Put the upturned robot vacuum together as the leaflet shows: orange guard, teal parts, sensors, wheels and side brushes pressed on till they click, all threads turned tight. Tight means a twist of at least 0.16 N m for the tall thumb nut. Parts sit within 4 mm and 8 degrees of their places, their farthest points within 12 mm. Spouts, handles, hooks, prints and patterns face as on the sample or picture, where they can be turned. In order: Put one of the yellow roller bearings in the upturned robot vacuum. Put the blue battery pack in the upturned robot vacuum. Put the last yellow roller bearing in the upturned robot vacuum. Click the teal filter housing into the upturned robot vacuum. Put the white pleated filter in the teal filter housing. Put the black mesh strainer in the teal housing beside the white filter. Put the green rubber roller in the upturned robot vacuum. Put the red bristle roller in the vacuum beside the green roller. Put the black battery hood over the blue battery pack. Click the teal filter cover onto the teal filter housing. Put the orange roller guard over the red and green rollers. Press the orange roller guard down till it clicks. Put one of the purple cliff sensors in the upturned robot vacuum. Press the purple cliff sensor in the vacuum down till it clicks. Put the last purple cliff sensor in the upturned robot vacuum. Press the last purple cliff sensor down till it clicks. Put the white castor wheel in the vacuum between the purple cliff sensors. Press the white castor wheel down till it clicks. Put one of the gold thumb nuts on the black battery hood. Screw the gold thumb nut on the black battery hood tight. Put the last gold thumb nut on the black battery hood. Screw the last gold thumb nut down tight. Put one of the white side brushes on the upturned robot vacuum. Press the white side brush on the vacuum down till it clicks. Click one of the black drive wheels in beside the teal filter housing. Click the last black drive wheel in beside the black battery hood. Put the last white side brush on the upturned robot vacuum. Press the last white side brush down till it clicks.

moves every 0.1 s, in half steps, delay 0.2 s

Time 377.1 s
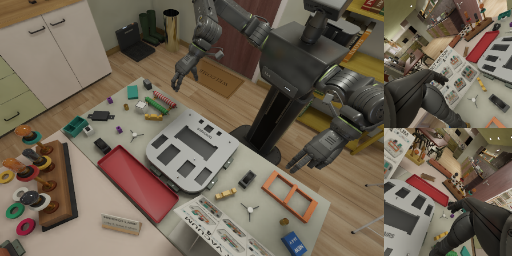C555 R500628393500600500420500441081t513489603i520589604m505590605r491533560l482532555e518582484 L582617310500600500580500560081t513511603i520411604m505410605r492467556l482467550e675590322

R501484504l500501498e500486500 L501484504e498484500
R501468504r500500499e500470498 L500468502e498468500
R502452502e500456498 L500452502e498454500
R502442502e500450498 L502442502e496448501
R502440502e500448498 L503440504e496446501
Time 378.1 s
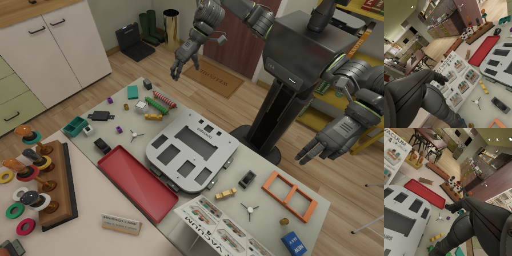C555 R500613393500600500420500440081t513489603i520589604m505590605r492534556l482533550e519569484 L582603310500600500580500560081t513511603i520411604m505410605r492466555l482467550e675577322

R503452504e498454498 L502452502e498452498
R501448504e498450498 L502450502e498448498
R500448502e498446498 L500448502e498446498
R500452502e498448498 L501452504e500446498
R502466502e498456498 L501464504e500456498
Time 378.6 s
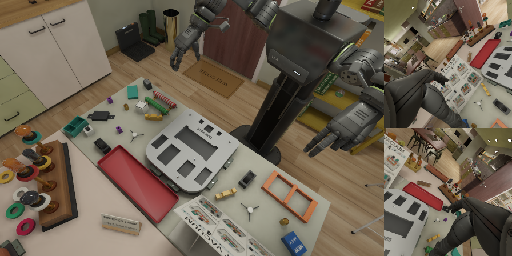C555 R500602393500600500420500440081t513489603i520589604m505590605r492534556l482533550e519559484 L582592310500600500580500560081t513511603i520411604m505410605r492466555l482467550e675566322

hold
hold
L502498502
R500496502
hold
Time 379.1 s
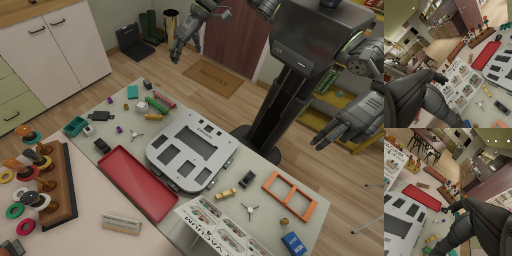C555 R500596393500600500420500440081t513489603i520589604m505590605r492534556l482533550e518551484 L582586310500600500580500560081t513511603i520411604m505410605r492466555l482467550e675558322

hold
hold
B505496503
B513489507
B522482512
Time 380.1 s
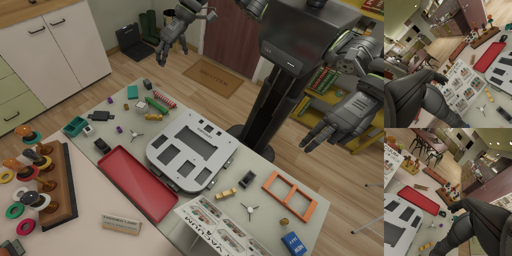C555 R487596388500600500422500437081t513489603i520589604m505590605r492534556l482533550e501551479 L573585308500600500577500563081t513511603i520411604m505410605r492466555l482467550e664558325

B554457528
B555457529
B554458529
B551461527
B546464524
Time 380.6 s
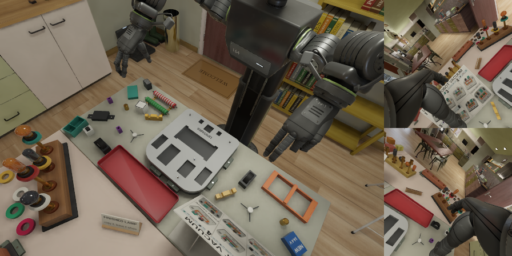C555 R458596374500600500429500429081t513489603i520589604m505590605r492534556l482533550e463551466 L551586303500600500571500571081t513511603i520411604m505410605r492466555l482467550e641558329

B540468521
B533473517
B525480513
B517487509
B508493505
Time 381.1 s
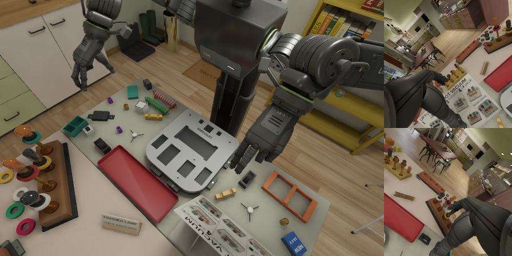C555 R434596359500600500435500424081t513489603i520589604m505590605r492534556l482533550e432550452 L533586297500600500564499576081t513511603i520411604m505410605r492466555l482467550e622559330

hold
hold
hold
hold
hold
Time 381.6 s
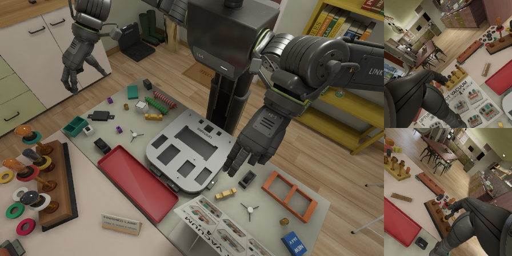C555 R431596357500600500437500423081t513489603i520589604m505590605r492534556l482533550e426550449 L531585296500600500563500578081t513511603i520411604m505410605r492466555l482467550e618559331

hold
hold
hold
R505506509500498500500t500502501i500496501m500498500 L508506501t500498500i500504501m500502500
R508518513500494500500t500507501i500490501m500493500 L514516496500502500500t500493501i500508501m500507500
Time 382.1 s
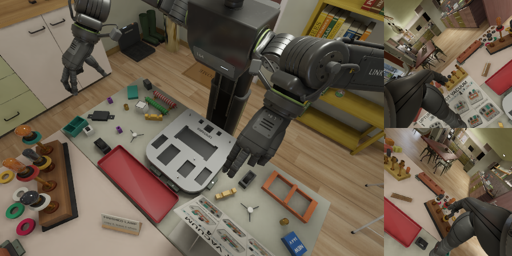C555 R430596356500600500437500423081t513489603i520589604m505590605r492534556l482533550e426551449 L530586296500600500563499578081t513511603i520411604m505410605r492466555l482467550e618558330

R513538521500488500500t500511501i500486501m500488500 L523534491500504500500t500491501m500512500e517548492
R518556532500484500500t500512501i500488500m500488500 L536550485500506500500t500492501i500505500m500505500e527572492
R528578545500478500500t500512500i500489500m500488500 L552572479500510500500t500494500i500504500m500505500e540598499
R535594554500472500500t500512500i500489500m500488500 L565588473500512500500t500493501
R540606561500470500500t500512500i500490500m500488500 L573598470500512500500t501479500i500510501m500511500r500500498l500500498
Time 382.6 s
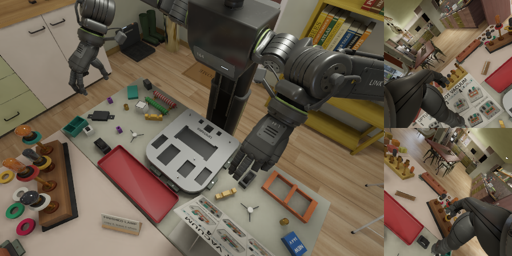C555 R432601359500600500441500419065t513500605i520575606m505579605r492534556l482533550e425553452 L534591294500600501565500576070t513502604i520419605m505420605r492466555l482467550e620565330

R541610563500470498500t500505500i500495500m500495500e482558545 L575600470498512500500t500495500i500502500m500502500r499500500l500501500
R539612564500470498500t500504500i500497500m500495500e484558546 L573600470498512500500t500505499i500499500r500500501
R539612564500472498500t500503500m500497500 L573602470500512498500m500496500r500500501l500500501e540568541
R539612564500474500500t500504500e487576542 L572602468500512498500e534550544
R541612563500476500500t500509499i500495499m500495499r500500499l501500499e491582539 L572602468500512498500e532540544
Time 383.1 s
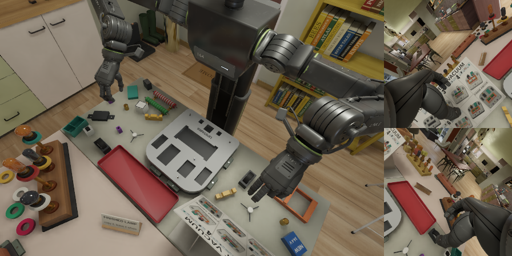C555 R440624371500600500459500409040t513513605i520564606m505566605r492534556l482533550e420565462 L548611288499600500571500570054t513491605i520425606m505425605r491466555l482468550e631588335

R541612563500476498500t500501500i500499500m500499500r500500499e496586543 L572600468498512500500t500501500
R538612562500478498500i500501500r500501500e501580538 L573600470498512500500
R538612562500478500500r500500501e505574538 L572600468500512500500e518514528
R539612564500480500500m500501500l500500501e508570533 L574602468500512498500e510498515
R539612564500482500500e510564529 L572600468500512500500e507488509
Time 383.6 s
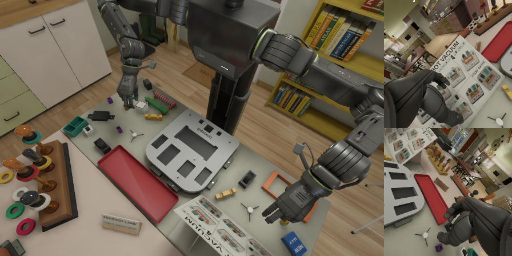C555 R448648384500600500477500403031t513517605i520561605m505562605r492534555l482533550e418582471 L564633280500600500578500563064t513499604i520423606m505423605r492466555l482467550e638598344

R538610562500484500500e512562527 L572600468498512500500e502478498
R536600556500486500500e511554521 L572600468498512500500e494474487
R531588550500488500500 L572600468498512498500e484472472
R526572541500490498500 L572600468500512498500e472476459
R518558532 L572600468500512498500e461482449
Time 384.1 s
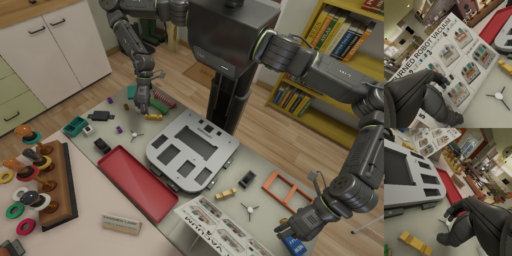C555 R456672397500600500491500400034t513516605i520563605m505562605r492534556l482533550e421596477 L580656273499600501583500555064t513499604i520423606m505423605r492466555l482467550e639595345

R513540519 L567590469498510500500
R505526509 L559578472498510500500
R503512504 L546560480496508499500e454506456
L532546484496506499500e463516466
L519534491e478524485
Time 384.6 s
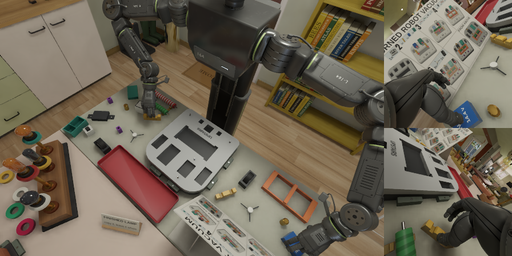C555 R460685403500600500495500400034t513516605i520563605m505562605r492534556l482533550e422602478 L595677266499600501588500548064t513499604i520423606m505423605r492466555l482467550e631592335

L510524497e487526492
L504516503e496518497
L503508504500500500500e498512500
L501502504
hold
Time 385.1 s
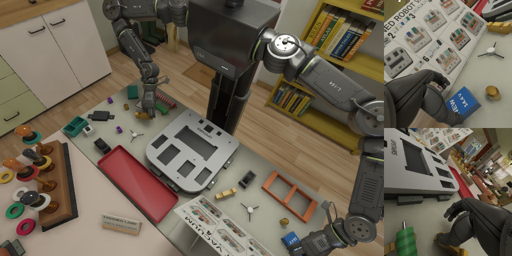C555 R460685403500600500495500400034t513516605i520563605m505562605r492534556l482533550e422602478 L599685264500600500589500545064t513499604i520423606m505423605r492466555l482467550e626596330

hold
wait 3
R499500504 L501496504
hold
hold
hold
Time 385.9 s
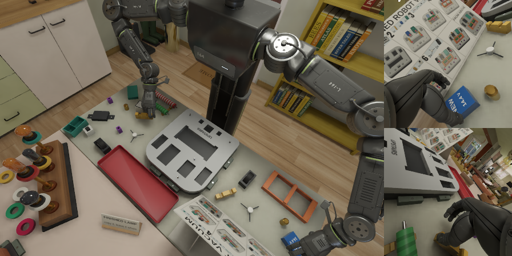C555 R460685403500600500495500400034t513516605i520563605m505562605r492534556l482533550e422602478 L599685264500600500589500546064t513499604i520423606m505423605r492466555l482467550e626596331

R497492504t500504500i500497500m500497500
R493484505t500507499r500500499l500500499
R479482507500498500500t502523494i499489498m500490497r500500498l500500498
R465484507t500504500i500498500m500498500r500500499l500500499e508482529
R453492508500498502500t501515496i499491498m500492498r500500499l500500499e510486533
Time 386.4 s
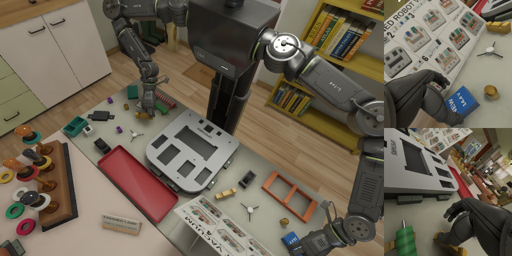C555 R459684403500600500495500400029t513519605i520561605m505560605r492534556l482533550e422601479 L599685264500600500589500546064t513499604i520423606m505423605r492466555l482467550e626596331

R449498511t499489503i501503501m500503502r500500501l500500501e510486527
R451508510m500503501e507490519
R455516510t499488502i501505501
R471520506
R484518504
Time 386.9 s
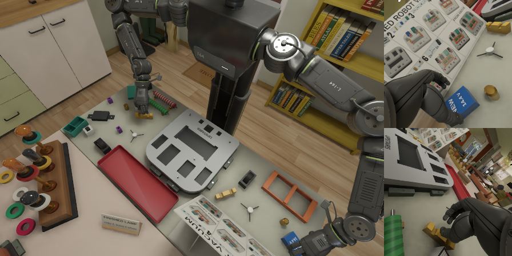C555 R450683405500600500496500400019t513525604i520556605m505557605r492534555l482533550e424598485 L599685264500600500589500546064t513499604i520423606m505423605r492466555l482467550e626596331

R496512503
hold
hold
hold
R500506502
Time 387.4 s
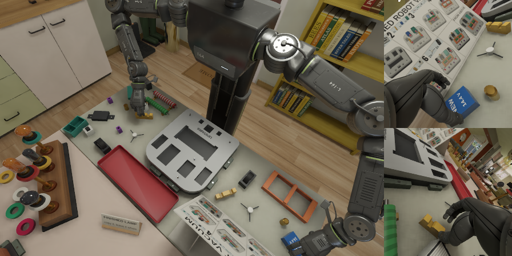C555 R446686405500600500496500400026t512520604i520558605m505559605r492534556l482533550e424598485 L599685264500600500589500546064t513499604i520423606m505423605r492466555l482467550e626596331

R500512502
R500522500
R500528500
R500526502
R500520502
hold
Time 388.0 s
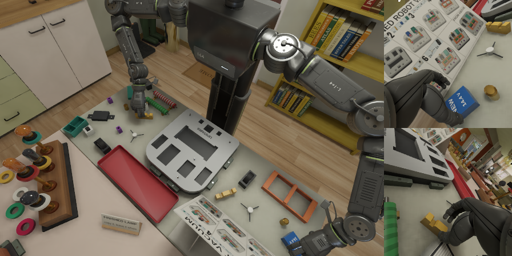C555 R447689405500600500496500400026t512520604i520558605m505559605r492534556l482533550e423600483 L599685264500600500589500546064t513499604i520423606m505423605r492466555l482467550e626596331

hold
hold
hold
Rt500505500i500495500m500495500
R501498504
Ri500495500m500495500
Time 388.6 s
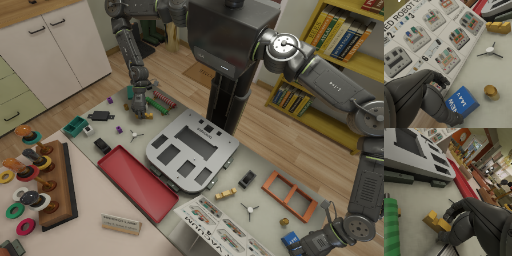C555 R447692405500600500496500400026t512520604i520558605m505559605r492534556l482533550e423602482 L599685264500600500589500546064t513499604i520423606m505423605r492466555l482467550e626596331

R501500504t500504500i500495500m500495500
Rt500503500i500495500m500495500
Rt500504500i500495500m500495500
Rt500502499i499498499m500499499
Rt501509497i499496498m500497498r500500498l500500499
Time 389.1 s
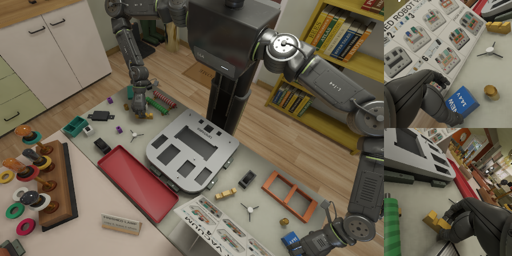C555 R447692405500600500496500400014t513525605i520551606m505551606r492534556l482533550e423601482 L599685264500600500589500546064t513499604i520423606m505423605r492466555l482467550e626596331

Rt502515495i498494498m500494497l501500498
R500498502t502517495i499493498m500493497r500500497
R500490502i499492497l501500498
R502478502i499491497m499492497r500500498l501500498
R508460497500496500500r500500498
R521446491500490500500r500500498l500500498
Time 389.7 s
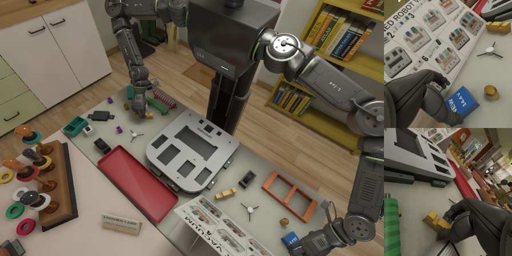C555 R447692405500600500496500400011t513527604i520551605m506551605r492534553l483533548e423601482 L599685264500600500589500546064t513499604i520423606m505423605r492466555l482467550e626596331

R547442476500474500500
R575446458500460500500r500500498l500500498
R594450447500448500500
R601454442500444498500
R603458442500444498500i498492497r500501498l500501499
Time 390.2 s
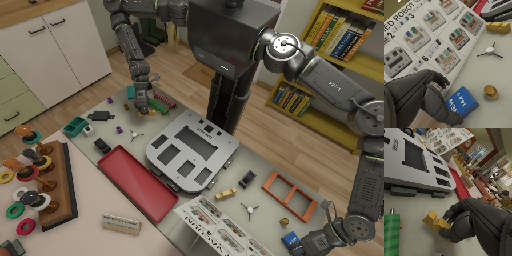C555 R453681401499600500509500400011t513527604i520550605m505551605r492533550l482533545e422598481 L600685264500600500589500546064t513499604i520423606m505423605r492466555l482467550e626596331

R605466442500442498500
R607480442500442500500
R607490442500442500500
R600500445500446500500
R591504452500452498500r499501499l500501499
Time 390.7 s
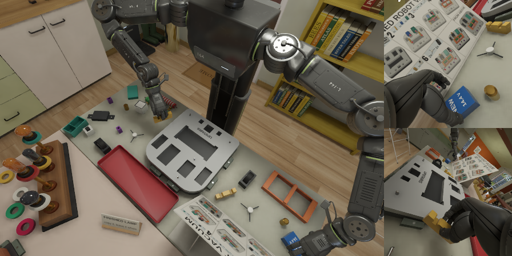C555 R476673388499600500549501413011t513527604i519550605m505550605r492534548l482534544e417597456 L599685264500600500589500546064t513499604i520423606m505423605r492466555l482467550e626596331

R570514463498462498500
R551520475498472498500
R529522488498484498500
R514518496
hold
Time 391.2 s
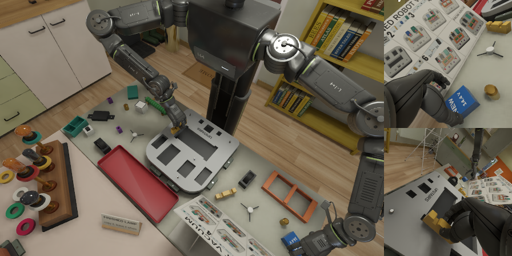C555 R494675378499600500575501434011t513527604i519550605m505550605r491535547l482535543e421596429 L600685264500600500589500546064t513499604i520423606m505423605r492466555l482467550e626596331

hold
hold
Rt501515495r500501500
R500502502498498498500
R500504502497496496500
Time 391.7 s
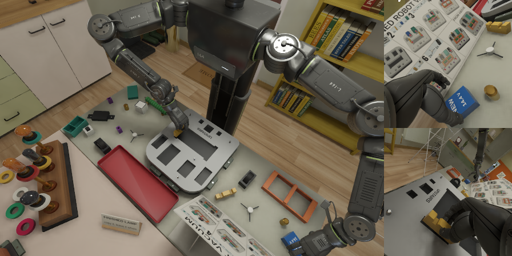C555 R496678377500600500577500437011t513527604i519550605m505550605r491535547l482535543e422598426 L600685264500600500589500546064t513499604i520423606m505423605r492466555l482467550e626596331

R501508504
R501510504498498498500
R501512504
R498514502
R498514502
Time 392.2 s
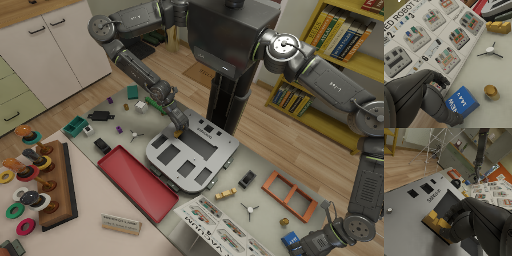C555 R496679377502600499578498438011t512527604i519550605m505550605r491536547l482535543e422598426 L600685264500600500589500546064t513499604i520423606m505423605r492466555l482467550e626596331

R498514502
R501512504
R501512504
R501514504
R500514502
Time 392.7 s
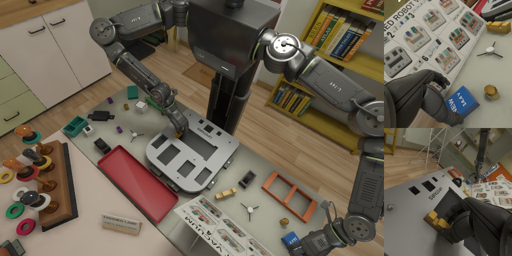C555 R496682377502600499578498438011t512527604i519550605m505550605r491536547l482535543e423601426 L600685264500600500589500546064t513499604i520423606m505423605r492466555l482467550e626596331

R500512502
R500508502
hold
Rt500515495i500493498
hold
hold
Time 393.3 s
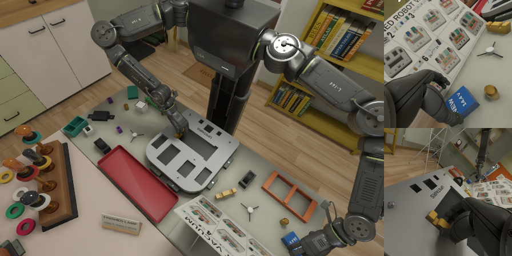C555 R496685377502600498578498438011t512527604i519550605m505550605r491536547l482535543e423603426 L600685264500600500589500546064t513499604i520423606m505423605r492466555l482467550e626596331

Rt500508498i499496499m500496499 L501516504t500494500i500504500m500505500
R498500502t501500500i499500500m500499500 L503532504500498498500
Rt500499500i499501500m500501500 L503538504t500494500m500505500
Rt500498500i500502500m500502500e503490490 L503530504500498500500t500495500i500503500m500505500
R501494504t500498500i500502500m500502500 L501516504t500495500i500504500m500505500
R499486504t500498500i500503500m500503500 L501506504t500495500m500505500
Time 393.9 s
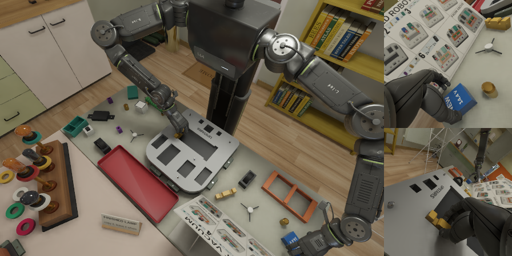C555 R496685377502600498578498438014t513525605i520551606m505551606r491536547l482535543e423603426 L600690264500600500589500546055t513494604i520426606m505427605r492466555l482467550e625599330

R486470504500508500500t500492500i500508500m500509500r500500501l500500502 Lt500495500i500504500m500505500
R468458504500520500500t500487500i500513500m500514500r500498505l500499503 Lt500501500i500504500m500505500
R442456506500538500500t500483500i500517500m500517500r500499504l500498505 Li500504500m500501500
R420464508500552500500t500482500i500518500m500518500 Li500505500
R403478511500562500500t500485500i500516500m500515500r500500502l500500502 Li500505500
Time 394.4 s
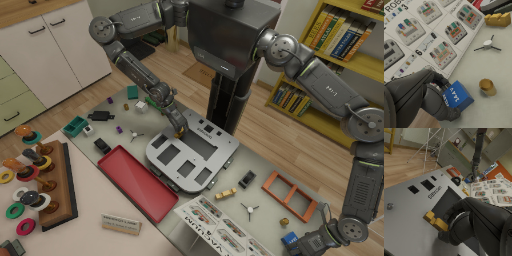C555 R494681377502600498576498435030t512518605i520560606m505560606r491535549l482535544e422599428 L600692264500600500589500547044t513489604i520432606m505433606r492466555l482467550e624601330

R395490512500568502500l501500501 Li500502500
R390498510500572502500m500504499r500500502l501500501 Lt500491500i500503499m500504499r500500499
R390504508500572502500r500500502 Lt501482498i499506499m500508498r500500497l501500498
R388506509500572500500l500500501 L499490504t502476496i499510498m500511497
R388506511500572500500l500500501 L497476506t501479496
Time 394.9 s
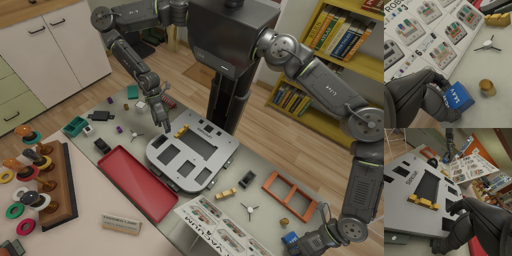C555 R474676378501600498540498408070t512498605i520581606m505580606r492534553l482533548e418602451 L600692265500600500589500547044t513491604i520435606m505434605r492466555l482467550e624601330

R388506511500572500500r500500501l500500501e506504548 L487456512500504500500t501478496i499513498m500512497r500500498l501500498
R388506511500572502500e504502534 L476438517500508500500r500500498
R390506510500572502500e503500522 L456426532500516500500r500500498l500500498
R388506511500574502500 L437426545500522500500
R390504508500574500500 L415444562500528500500i499511498m499511497r500500498l500500498
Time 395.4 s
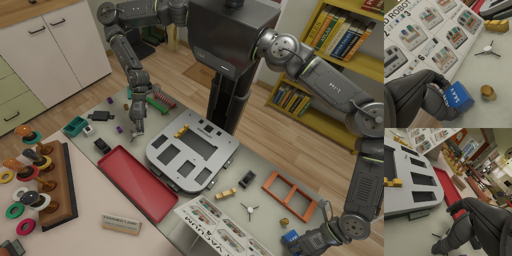C555 R450677380500600499487499401071t512498605i520581606m505580605r492534555l482533550e419604465 L598686266500600500589500545041t513489605i520436605m506436605r492466552l483467547e627597332

R388506509500574500500 L398466572500534500500
R388506509502572500500 L389484579500538500500
R388506509502572502500 L387488579500540502500t502478496r500499498l500499498
R390506508500572502500 L387490579500540502500
R392506508500572502500e496504470 L388490581500540502500
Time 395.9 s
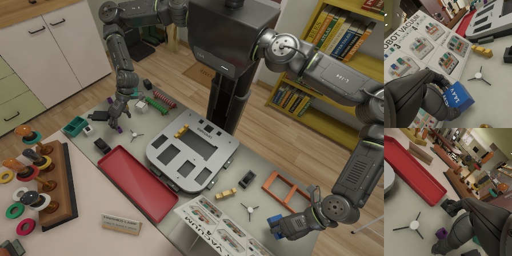C555 R426678382500600499437500422070t512498605i520581606m505580605r492534555l482533550e419605467 L580676278501600500597499525041t512489605i520436605m505436605r492466549l482467545e632591336

R392506508500572500500 L388490581500540500500
R390504508500572500500 L388488581500540500500r499499499l500499500
R390504508500572500500 L387488579502538500500
R390506508500572502500 L387490579502538502500
R390504506500572502500 L387490579502538502500
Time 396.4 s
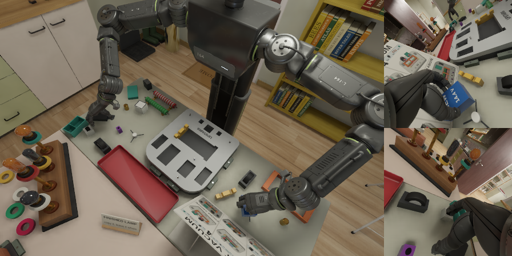C555 R402680383500600500406500466070t512498605i520581606m505580605r492534555l482533550e419606462 L556675295501600499600499496041t513489605i520436605m505436605r492465548l482466543e628594332

R392506506500572502500 L389492579500540502500
R402506507500566500500e506510423 L390492581500540500500
R414510505500558500500e510510420 L390494581500540500500
R432514505500546500500e512514426 L389496579500538500500
R450520503500536502500 L391498577500538502500
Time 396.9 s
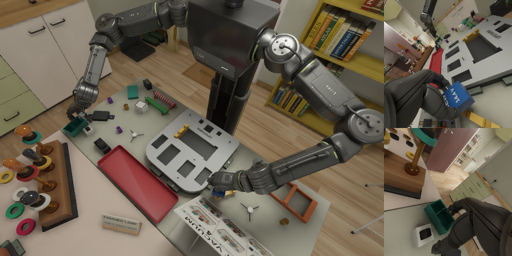C555 R378681385501600500402501518070t512498605i520581606m505580605r492534555l482533550e420609450 L532673311501600500594499467041t513489605i520436605m505436605r491465547l482465543e617602325

R472522502 L402500571500534502500
R488518500500510502500 L416504564500530502500
L436512549500522500500
L453518538500516500500
R504500501 L473520522500510502500
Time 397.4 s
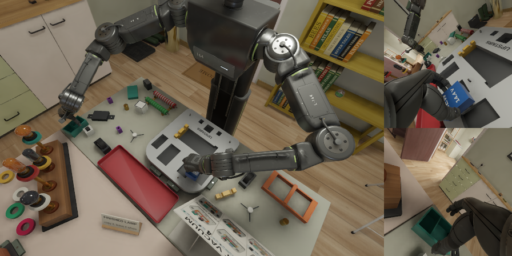C555 R367685386501600500409500542070t512498605i520581606m505580605r492534555l482533550e422612439 L509673327501600500582499443041t513489605i520436605m505436605r491465547l482465543e598611318

L489518511
hold
hold
hold
hold
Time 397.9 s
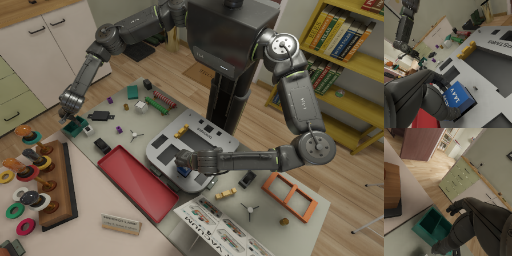C555 R367686386500600500409500542070t512498605i520581606m505580605r492534555l482533550e422612438 L502678332500600500577500436041t513489605i520436605m505436605r491465547l482465543e591615317

hold
hold
R504496499 L502498500
hold
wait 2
L502498502
